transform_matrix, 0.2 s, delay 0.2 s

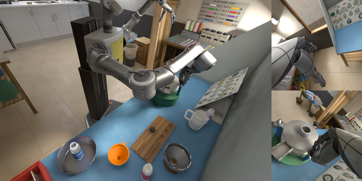R 622 -90 989, 0 1 -100, -31 95 1, 23, tips 15 30 134, 27 69 136, 8 69 135, -11 47 60. L 386 556 1195, 0 0 -100, -100 0 0, 104, tips 9 10 133, 25 -112 135, 7 -113 135, -11 -113 131. Base. Camera 502 -834 1464, -19 74 -65, 95 30 7
right matrix: -0.950 -0.312 -0.003 0.622 -0.312 0.950 0.006 -0.090 0.001 0.007 -1.000 0.989; gripper: 0.023; thumb: 0.015 0.030 0.134; index: 0.027 0.069 0.136; middle: 0.008 0.069 0.135; ring: -0.011 0.047 0.060
left matrix: 0.000 -1.000 -0.002 0.386 -1.000 0.000 -0.003 0.556 0.003 0.002 -1.000 1.195; gripper: 0.104; thumb: 0.009 0.010 0.133; index: 0.025 -0.112 0.135; middle: 0.007 -0.113 0.135; ring: -0.011 -0.113 0.131
base: 0.000 0.000 0.000

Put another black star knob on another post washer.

right matrix: -0.931 0.364 0.005 0.622 0.365 0.931 0.004 -0.093 -0.004 0.005 -1.000 0.988; gripper: 0.008; thumb: 0.018 0.061 0.123; index: 0.023 0.049 0.129; middle: 0.007 0.056 0.130; ring: -0.011 0.046 0.061
left matrix: 0.000 -1.000 -0.002 0.385 -1.000 0.000 -0.003 0.555 0.003 0.002 -1.000 1.196
